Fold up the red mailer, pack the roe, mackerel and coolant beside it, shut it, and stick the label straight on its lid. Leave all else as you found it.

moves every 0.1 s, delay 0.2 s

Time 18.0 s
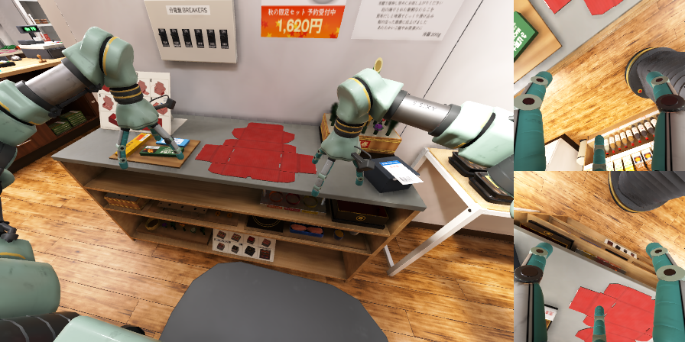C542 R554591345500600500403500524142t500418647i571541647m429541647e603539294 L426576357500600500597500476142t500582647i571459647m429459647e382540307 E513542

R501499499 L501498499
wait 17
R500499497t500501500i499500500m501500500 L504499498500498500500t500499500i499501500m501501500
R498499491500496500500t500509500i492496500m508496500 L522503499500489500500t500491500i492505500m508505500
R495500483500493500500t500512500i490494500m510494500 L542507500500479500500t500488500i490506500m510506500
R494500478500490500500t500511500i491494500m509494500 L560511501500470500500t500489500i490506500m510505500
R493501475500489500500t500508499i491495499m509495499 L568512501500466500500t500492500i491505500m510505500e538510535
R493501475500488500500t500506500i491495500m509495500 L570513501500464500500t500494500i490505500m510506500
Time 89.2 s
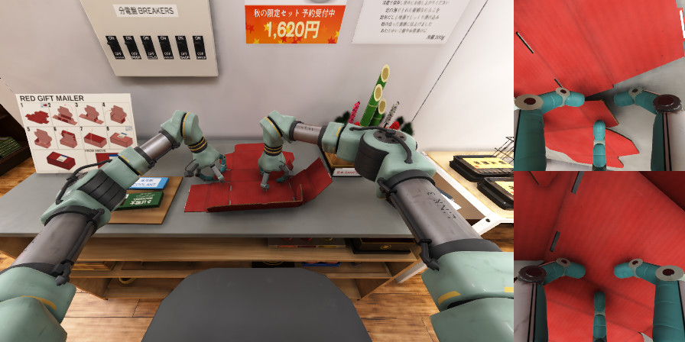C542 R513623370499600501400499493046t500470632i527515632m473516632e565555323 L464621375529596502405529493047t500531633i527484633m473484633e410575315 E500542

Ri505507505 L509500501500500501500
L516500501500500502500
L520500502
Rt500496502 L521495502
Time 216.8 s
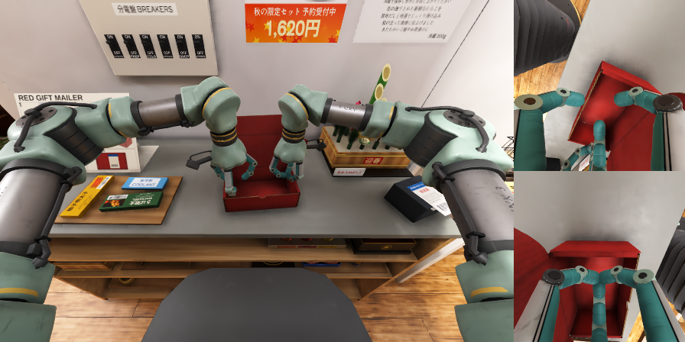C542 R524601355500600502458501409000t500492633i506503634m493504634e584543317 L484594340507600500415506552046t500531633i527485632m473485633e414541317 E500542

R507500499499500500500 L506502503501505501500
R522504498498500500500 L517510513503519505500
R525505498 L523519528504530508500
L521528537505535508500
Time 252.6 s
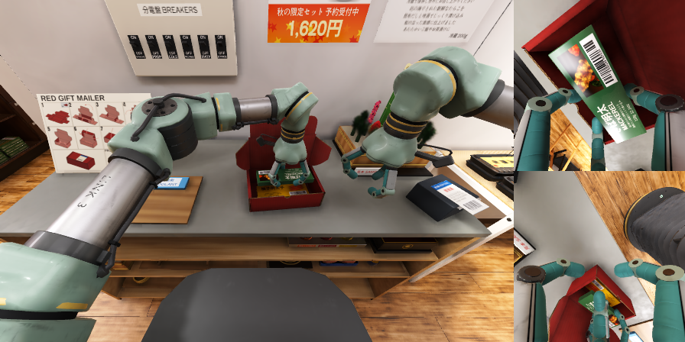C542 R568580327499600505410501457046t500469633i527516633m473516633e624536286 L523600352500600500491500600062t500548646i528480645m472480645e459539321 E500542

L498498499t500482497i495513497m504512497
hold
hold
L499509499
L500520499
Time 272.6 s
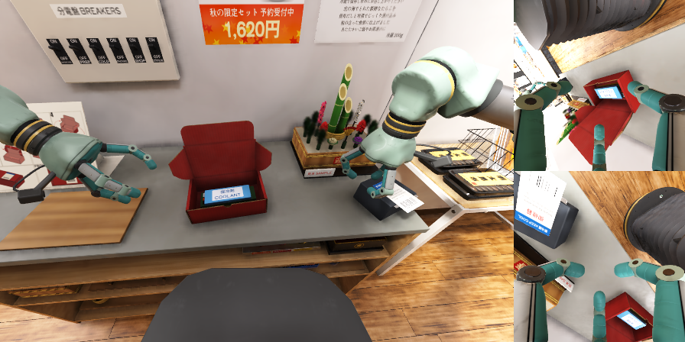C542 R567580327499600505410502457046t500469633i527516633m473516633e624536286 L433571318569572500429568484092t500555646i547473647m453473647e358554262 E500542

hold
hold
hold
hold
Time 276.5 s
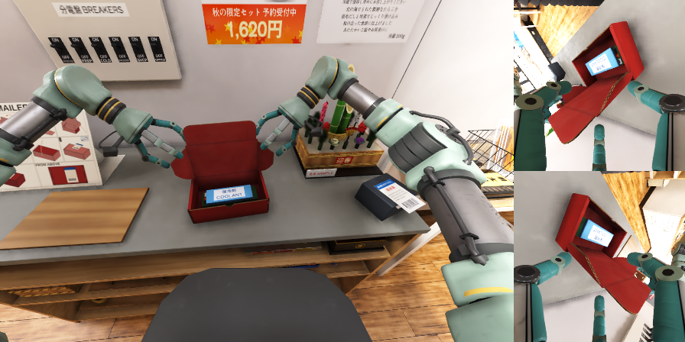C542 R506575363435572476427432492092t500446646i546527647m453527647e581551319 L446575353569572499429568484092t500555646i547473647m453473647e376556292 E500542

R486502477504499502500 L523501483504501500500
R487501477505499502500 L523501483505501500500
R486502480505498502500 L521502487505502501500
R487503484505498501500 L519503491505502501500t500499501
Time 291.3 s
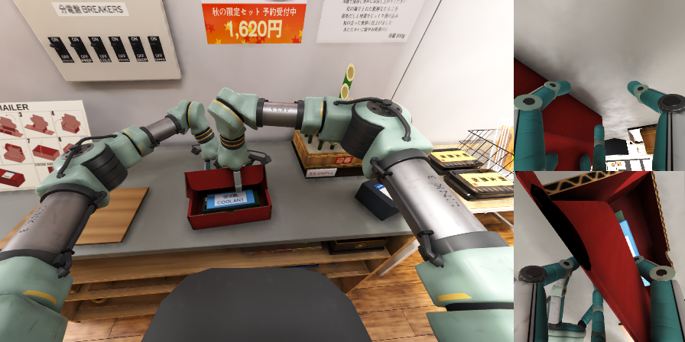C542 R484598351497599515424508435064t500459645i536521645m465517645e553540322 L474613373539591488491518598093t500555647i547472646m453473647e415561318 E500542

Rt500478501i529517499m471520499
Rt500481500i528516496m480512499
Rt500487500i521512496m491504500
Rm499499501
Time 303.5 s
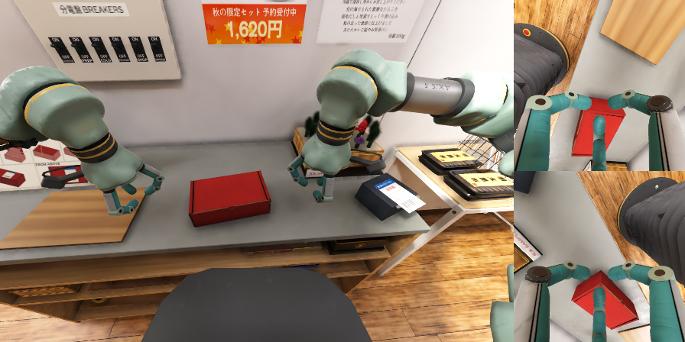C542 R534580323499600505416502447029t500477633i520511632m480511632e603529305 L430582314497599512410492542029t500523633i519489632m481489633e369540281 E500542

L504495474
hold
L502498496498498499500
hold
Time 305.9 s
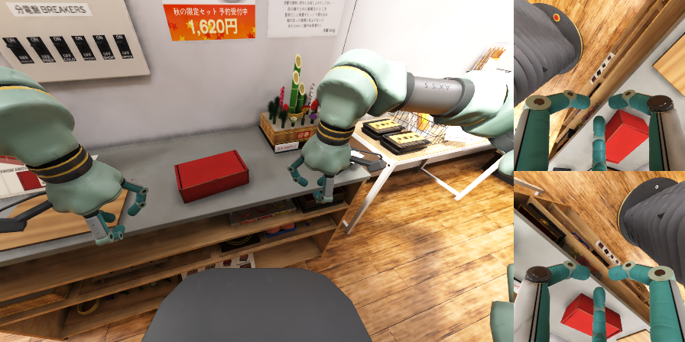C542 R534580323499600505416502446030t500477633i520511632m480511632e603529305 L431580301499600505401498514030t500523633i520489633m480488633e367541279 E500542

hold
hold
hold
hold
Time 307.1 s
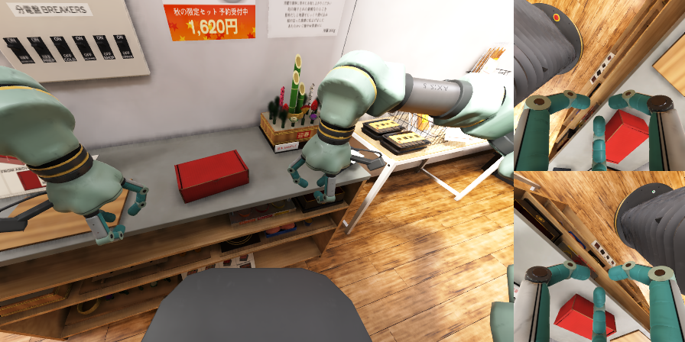C542 R534581322497600500421497439030t500477633i520511632m480511632e604530305 L431580301499600505401498514030t500523633i520489633m480488633e367541279 E500542

R503505499493482509500e510507495
R503506499492480510500e510510496
R503507499493479512500e510509495
R503506500493478515500e513510493
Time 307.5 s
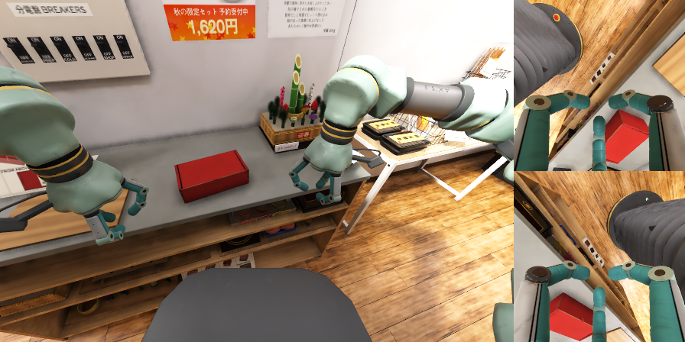C542 R535583322490599492433487427030t500477633i520511632m480511632e607532303 L431580301499600505401498514030t500523633i520489633m480488633e367541279 E500542

R503506501494477517500e512509493
R503505503496476519500e514512492
R503505504498476522500e513511492
R504504506500477524500e514512491
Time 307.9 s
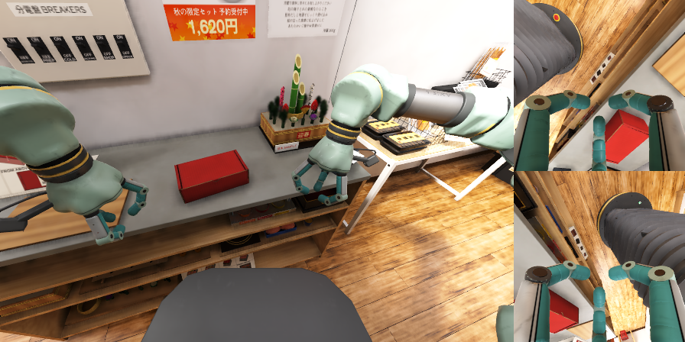C542 R535585322480596482452474416030t500477633i520511632m480511632e610534301 L431580301499600505401498514030t500523633i520489633m480488633e367541279 E500542

R504504508502477526500e515513490
R505503511505479527500e514513490
R506502514508480529500e514512489
R508502517511482529500e515513488
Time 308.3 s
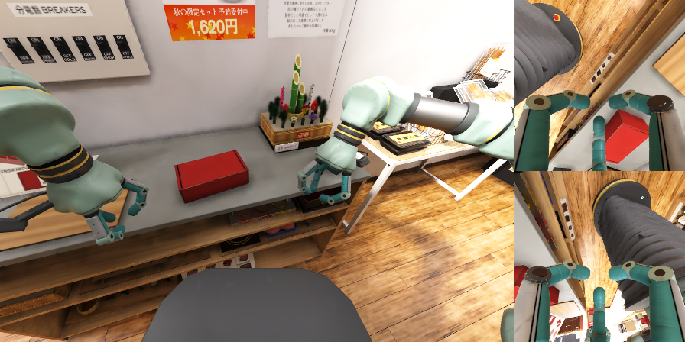C542 R536587324461587472487464408030t500477633i520511632m480511632e616539297 L431580301499600505401498514030t500523633i520489633m480488633e367541279 E500542

R510502520515484530500e515512487
R513502522518486529500e514513488
R515502525521488529500e515511485
R519502528524491527500e514513486
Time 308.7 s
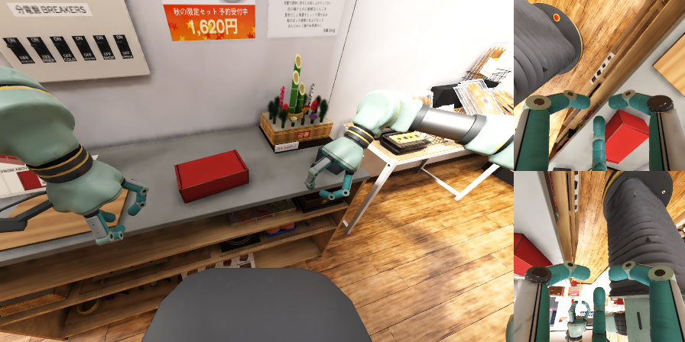C542 R537587329440575472515476404030t500477633i520511632m480511632e620542293 L431580301499600505401498514030t500523633i520489633m480488633e367541279 E500542

R522502531527494526500e514512485
R526503532529497523500e514514485
R530504533531499520500e513512485
R533505533533501517500e513512484
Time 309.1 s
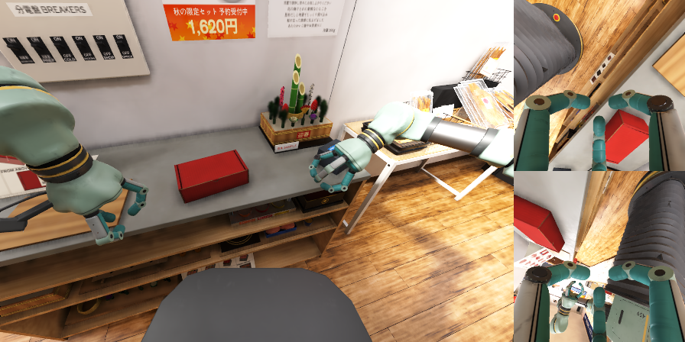C542 R542588337425563480527503404030t500477633i520511632m480511632e624545289 L431580301499600505401498514030t500523633i520489633m480488633e367541279 E500542

R537506534534503514500e512510484
R540507533534505510500e511509485
R544508532533507507500e511510484
R546510530532508503500e510509484
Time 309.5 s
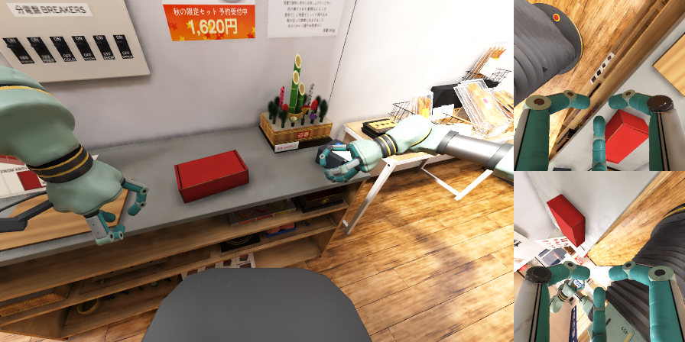C542 R551589348413550499524540411030t500477633i520511632m480511632e628548284 L431580301499600505401498514030t500523633i520489633m480488633e367541279 E500542

R548510528532509501500e509509486
R549510525530509498500e508506486
R550510522529510496500e508507487
R550511519526510494500e507508486
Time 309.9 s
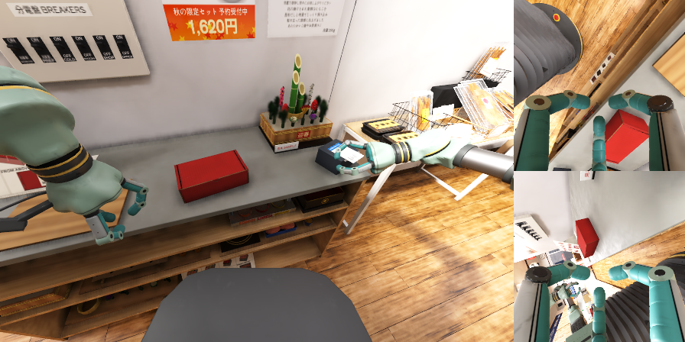C542 R565592359411541522514569429030t500477633i520511632m480511632e632551279 L431580301499600505401498514030t500523633i520489633m480488633e367541279 E500542

R548511517524510492500e507508488
R546510514522509491500e506506490
R543510512519509490500e505504491
R540509509517508490500e504503492
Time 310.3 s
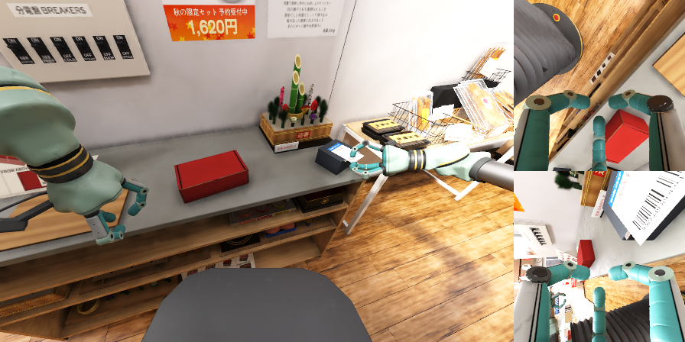C542 R581595367417536542512586451030t500477633i520511632m480511632e634553274 L431580301499600505401498514030t500523633i520489633m480488633e367541279 E500542

R537507507514507491500e503503493
R532506505512506492500e503502494
R527505503510505493500
R521504502508505494500
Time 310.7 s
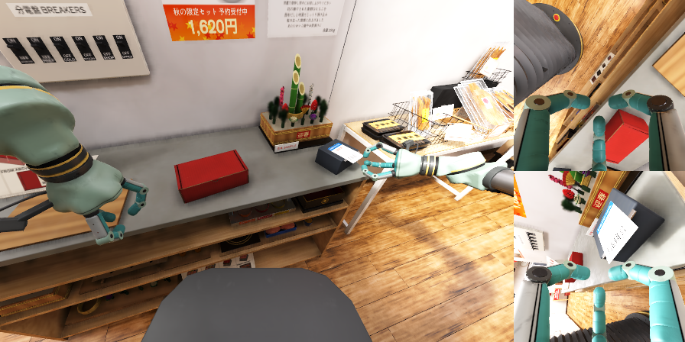C542 R594599370425535556518593467030t500477633i520511632m480511632e636554271 L431580301499600505401498514030t500523633i520489633m480488633e367541279 E500542

R516503501506504495500
R510501500
R505500500502501498500
hold
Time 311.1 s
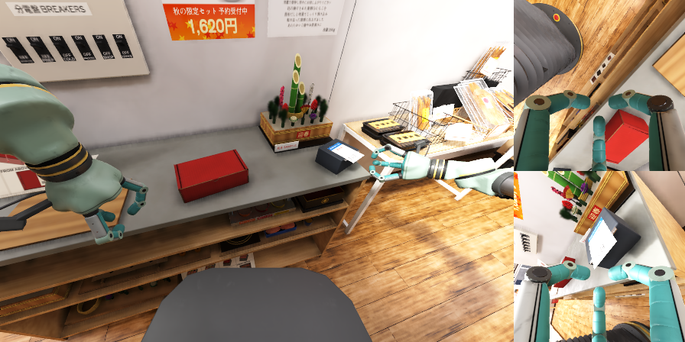C542 R602600372430534563523594475030t500477633i520511632m480511632e637555269 L431579301499600505401498514030t500523633i520489633m480488633e367541279 E500542

hold
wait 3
R498498499
R497498499
hold
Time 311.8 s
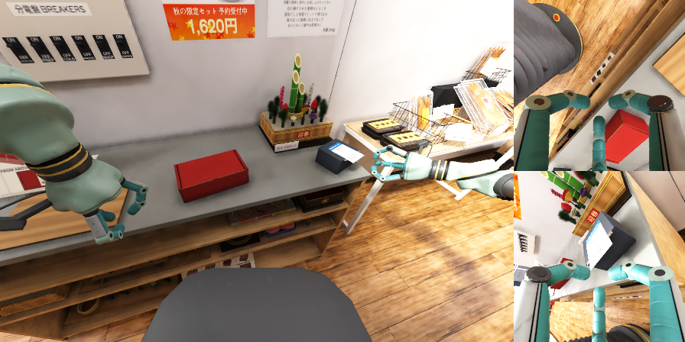C542 R604601372431534564525594476030t500477633i520511632m480511632e637555268 L431579301499600505401498514030t500523633i520489633m480488633e367541279 E500542

hold
hold
R499499500
R495503505
R490508510
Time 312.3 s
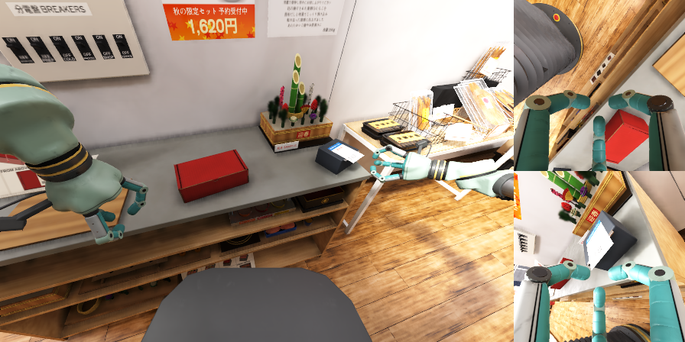C542 R603600372431534564525594476030t500477633i520511632m480511632e637555268 L431579301499600505401498514030t500523633i520489633m480488633e367541279 E500542

R486513515
R484514517
R483510519
R483505519
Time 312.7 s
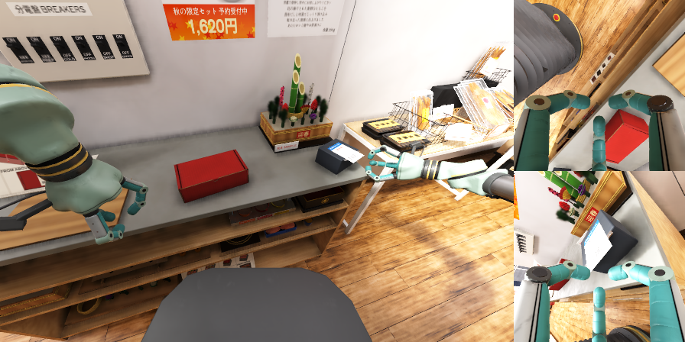C542 R600604376431534564525594476030t500477633i520511632m480511632e635557273 L431579301499600505401498514030t500523633i520489633m480488633e367541279 E500542

R484501518
R487499515
R490499511e490498515
R493498507e493499511
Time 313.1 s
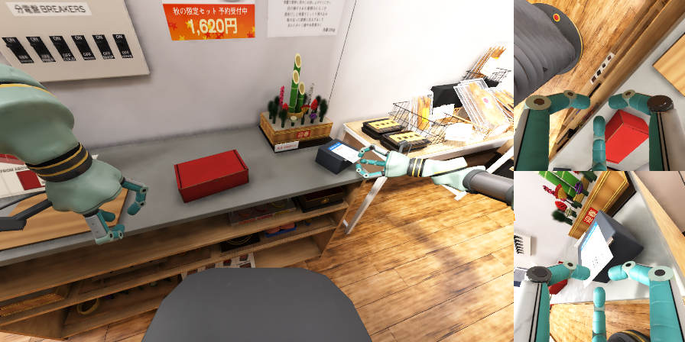C542 R596606382431534564525594476030t500477633i520511632m480511632e632558278 L431579301499600505401498514030t500523633i520489633m480488633e367541279 E500542

Re495497508
R498498501
hold
hold
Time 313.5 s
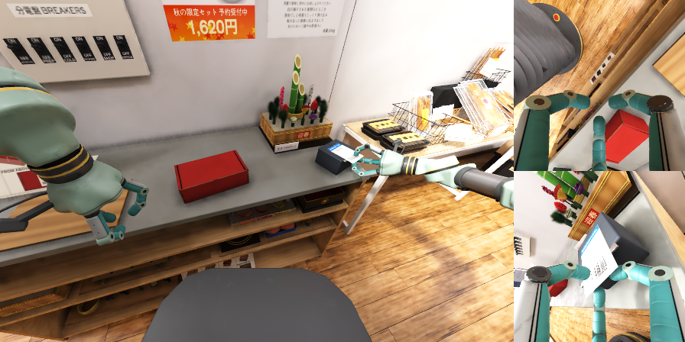C542 R594606384431534564525594476030t500477633i520511632m480511632e630558281 L431580301499600505401498514030t500523633i520489633m480488633e367541279 E500542

hold
Rt500505500i497498501m504498500
Rt500506500i496498501
Ri496498500m504498500
Rt500504500i495497500m504498500
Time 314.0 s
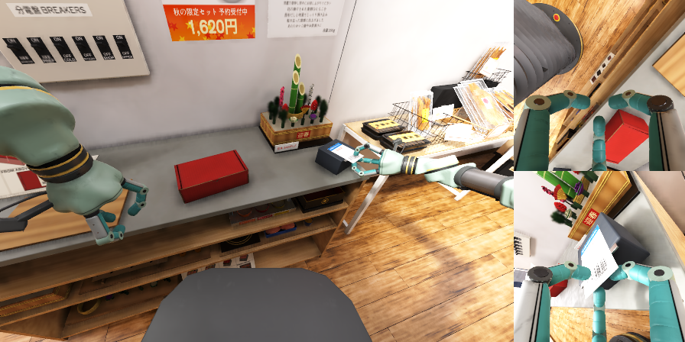C542 R594606384431534564525594476024t500481633i518510633m483510633e630558281 L431580301499600505401498514030t500523633i520489633m480488633e367541279 E500542

Rt500503500i495497500m504497500
Rt500503500m504497500
Rt500504500i495497500m504497500
Rt500504500i495497500m505498500
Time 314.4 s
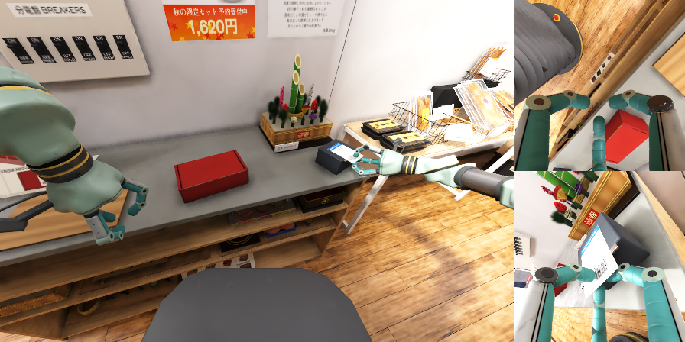C542 R594606384431534564525594476015t500485633i513508633m486508633e630558281 L431580301499600505401498514030t500523633i520489633m480488633e367541279 E500542

Rt500504500i495497500m505498500
Rt500505500i495497500m505498500
Rt500500499i495497500m505497500
Rt500499499m505497499
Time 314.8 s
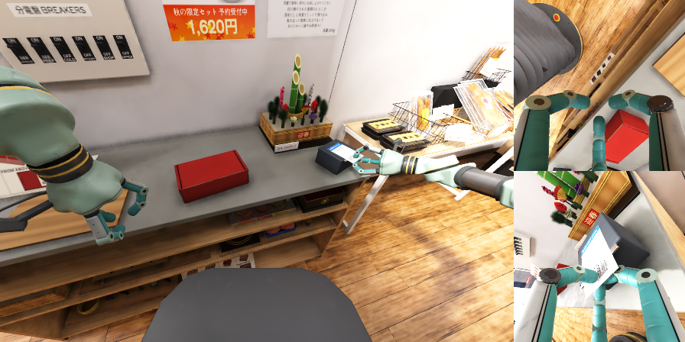C542 R594606384431534564525594477004t500489633i508505634m492505633e630558281 L431580301499600505401498514030t500523633i520489633m480488633e367541279 E500542

Rt500503497i496498496m502498497
Rt500506497i494497494m504497495
hold
hold
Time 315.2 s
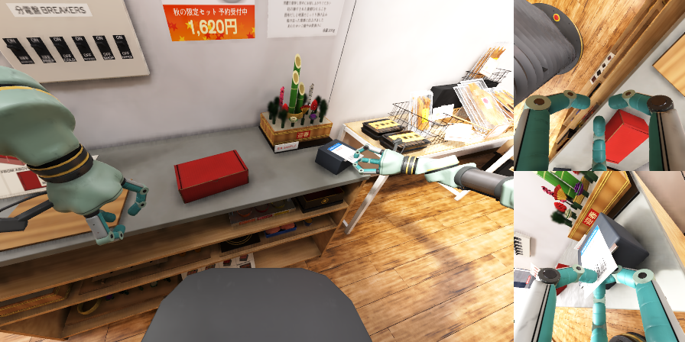C542 R594606384431534564525594476002t500488633i506503634m493504633e630558281 L431580301499600505401498514030t500523633i520489633m480488633e367541279 E500542

hold
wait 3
R499499498
hold
hold
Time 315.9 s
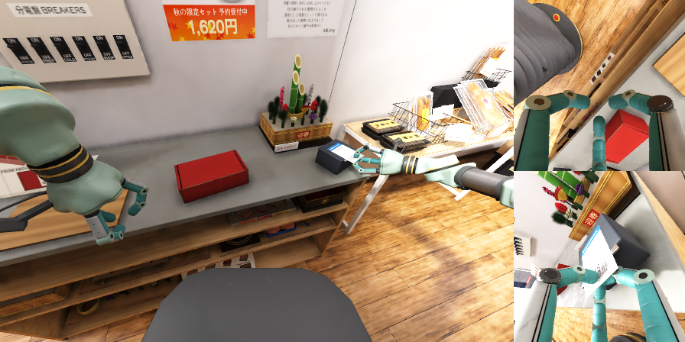C542 R594606384431534564524594477001t500489632i506504633m494504632e630558281 L431580301499600505401498514030t500523633i520489633m480488633e367541279 E500542

hold
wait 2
R499497498
R499495499
R499492499
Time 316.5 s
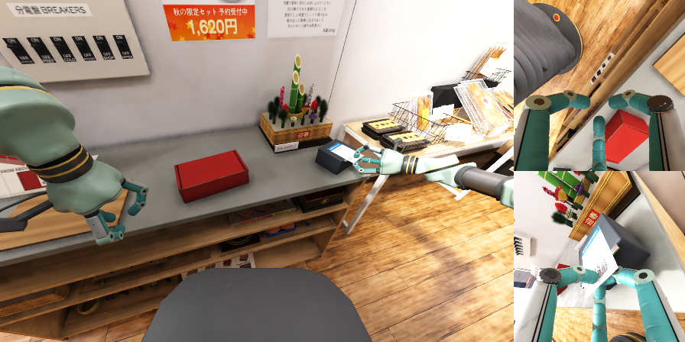C542 R594606384431534564524594477001t500489632i506504633m494504632e630558281 L431580301499600505401498514030t500523633i520489633m480488633e367541279 E500542

R499489499
R499485498
R500481497
R502477495
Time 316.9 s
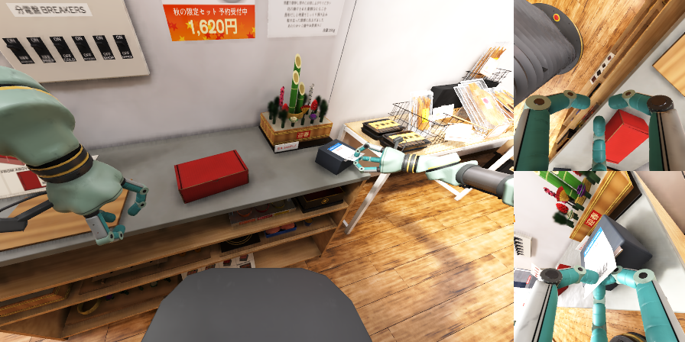C542 R593603384431534564525594476000t500490632i506503633m494503632e630557281 L431580301499600505401498514030t500523633i520489633m480488633e367541279 E500542

R504473494t500504498m505497497
R506470491
R508468488
R510467484
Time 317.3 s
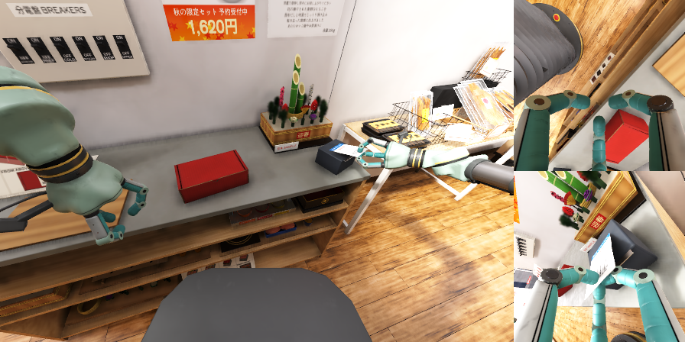C542 R594596383432534564525594477000t500491632i506503632m494503632e632553278 L431580301499600505401498514030t500523633i520489633m480488633e367541279 E500542

R512468483
R509476486
hold
hold
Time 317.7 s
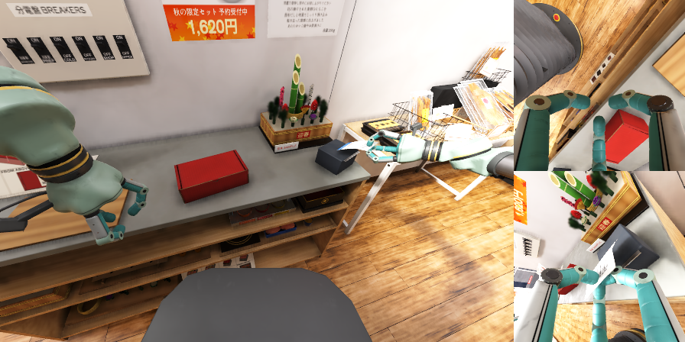C542 R598587379432534565525594477000t500491632i506503632m494503632e635549272 L431580301499600505401498514030t500523633i520489633m480488633e367541279 E500542

hold
hold
hold
R475498498500501500500 L493499523503495498500
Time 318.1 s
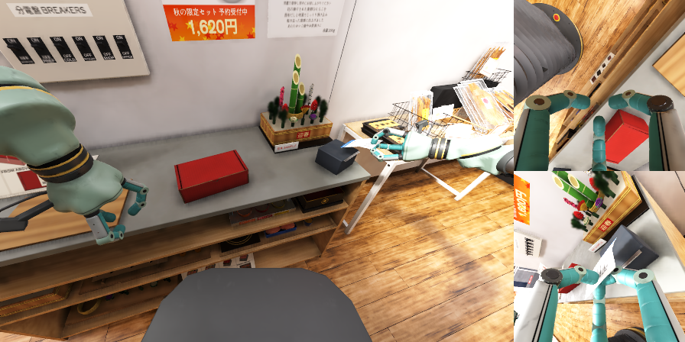C542 R598586378431534564525594476000t500491632i506503632m494503632e635548271 L431580301499600505401498514030t500523633i520489633m480488633e367541279 E500542

R452498497500503500500 L486500548506490497500
R430498497500504500500e497491504 L483502569508485496500
R423497496500505499500e494489510 L484503576509483496500
R421497495500505499500e490485516 L489505576510482496500
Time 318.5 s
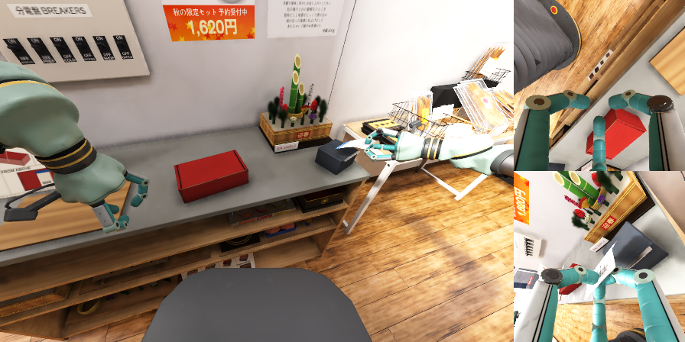C542 R590586378432534565524594476000t500491632i506503632m494503632e635548271 L429580309501600508400500508030t500523633i520489633m480488633e366541279 E500542

R422498494500505500500e486487523 L495505574511482496500
R422498494501505500500 L500506571511483496500
R422498494500505500500 L505507569511483495500
R422499493500505500500 L510508566511483495500
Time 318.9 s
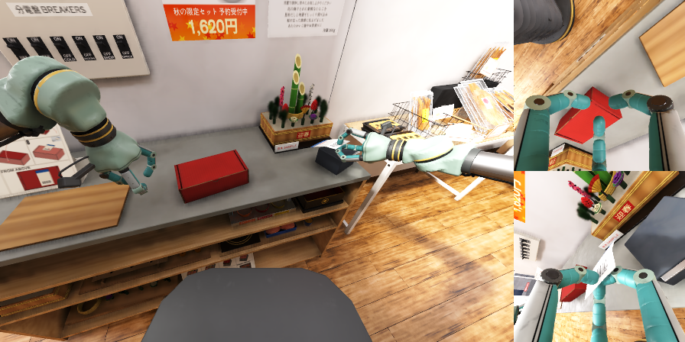C542 R566586377436535569523594474000t500491632i506503632m494503632e634544275 L427582333503598517401505489030t500523633i520489633m480488633e369544283 E500542

R422499492500505500500 L514509563511482495500
R423499492501505500500 L518509560511482495500
R423498491501505500500 L522509557511483496500
R423498491501505500500 L527510554509487497500
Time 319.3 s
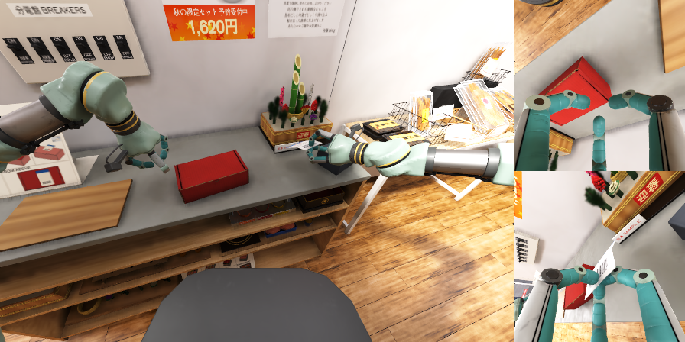C542 R542586376440535572522594473000t500491632i506503632m494503632e626540286 L430585354504596528405512472030t500523633i520489633m480488633e375547292 E500542

R423498491500505500500 L532512551506491498500
R423498491500505500500 L539514550
R423499490500504500500 L543515546
R424499490500504500500 L534511533
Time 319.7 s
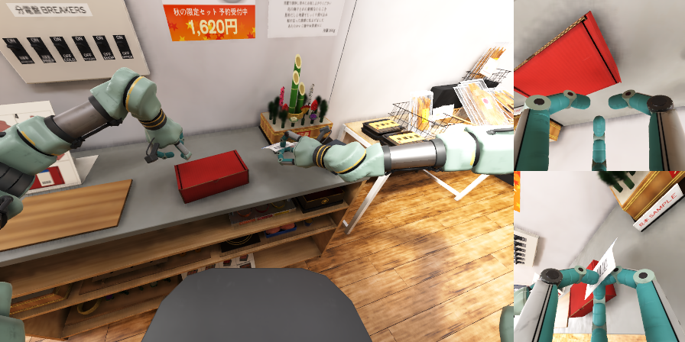C542 R515586373444534576520594472000t500491632i506503632m494503632e607537304 L440589373502593536410518460030t500523633i520489633m480488633e389552305 E500542

R424500489 L521506518
R424503488
R423506487501501500500
R424509486
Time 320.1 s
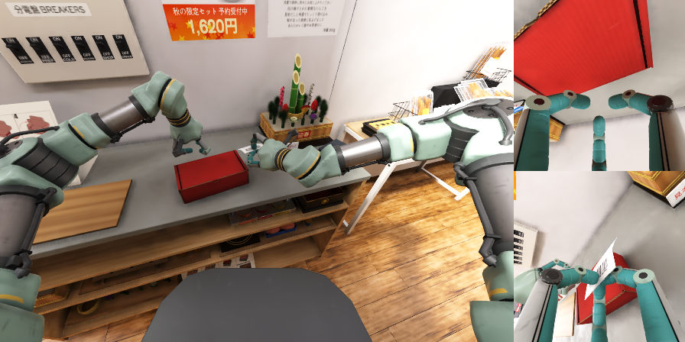C542 R491586371447535577519594471000t500491632i506503632m494503632e586537315 L448592381502593537410518460030t500523633i520489633m480488633e398553311 E500542

R428511487
R448507490
R471504493
hold
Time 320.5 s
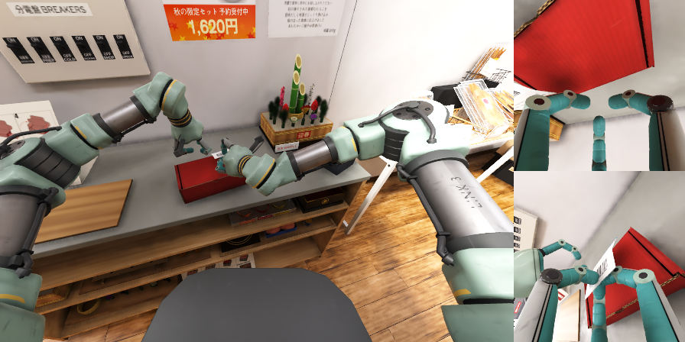C542 R469590367447534578519594472000t500491632i506503632m494503632e565541321 L448592382502593537410518460030t500523633i520489633m480488633e399553311 E500542

R499499498
hold
hold
R500506499
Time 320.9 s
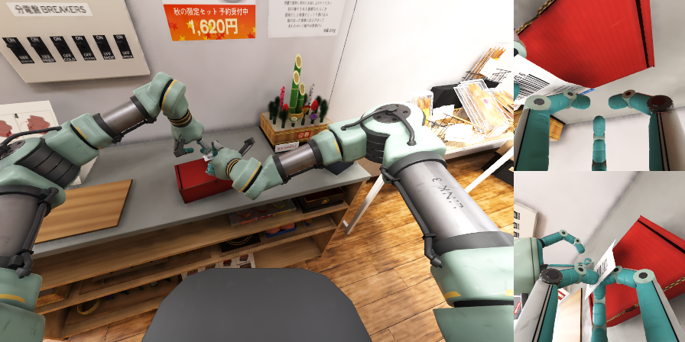C542 R466590367447534578519594472000t500491632i506503632m494503632e562542322 L448592382502593537410518460030t500523633i520489633m480488633e399553311 E500542

R501514499
R502519498
R502519497
R503518496
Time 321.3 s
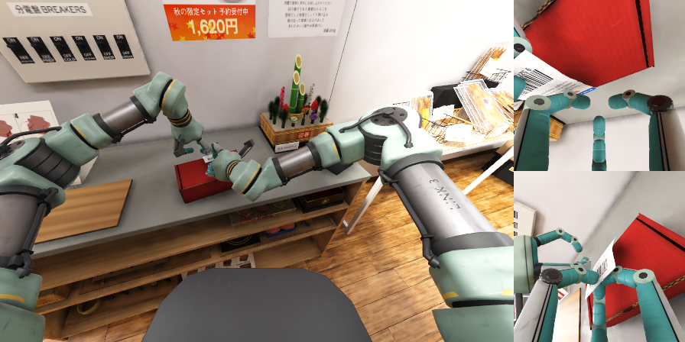C542 R466593367447534578519594472000t500491632i506503632m494503632e562544322 L448592382502593537410519460030t500523633i520489633m480488633e399553311 E500542

R503517495
R503515495
R503512495e499509500
R502507496 Le501501501
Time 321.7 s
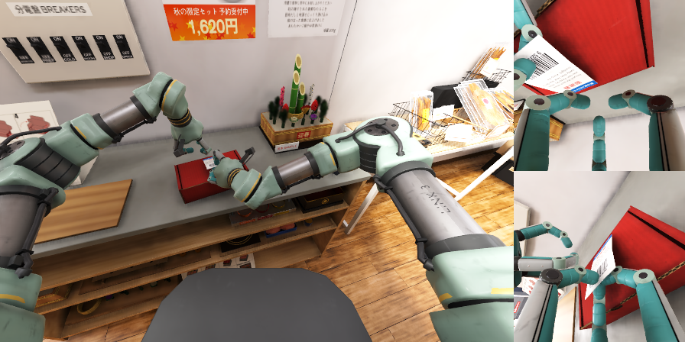C542 R467599366447534578519594472000t500491632i506503632m494503632e562550323 L448592382502593537410518460030t500523633i520489633m480488633e399553311 E500542

hold
hold
hold
hold
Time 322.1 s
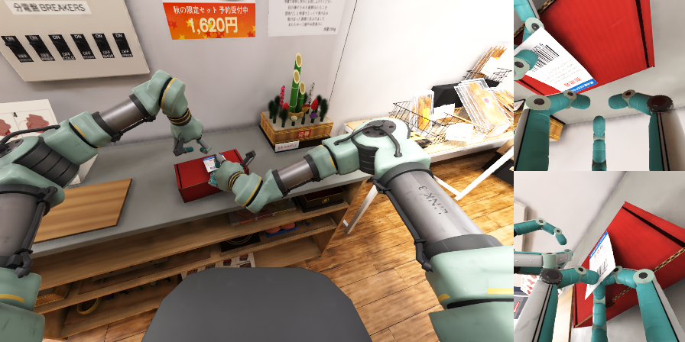C542 R467601365447534578519594472000t500491632i506503632m494503632e561551323 L448591382502593537410519460030t500523633i520489633m480488633e399553311 E500542

hold
hold
hold
R503499499
hold
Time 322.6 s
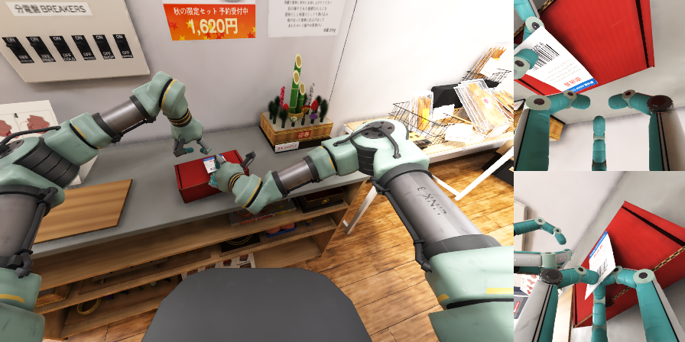C542 R467601365447534578519594472000t500491632i506503632m494503632e561551323 L448592382502593537410519460030t500523633i520489633m480488633e399553311 E500542

hold
hold
hold
L509505502
L516512505
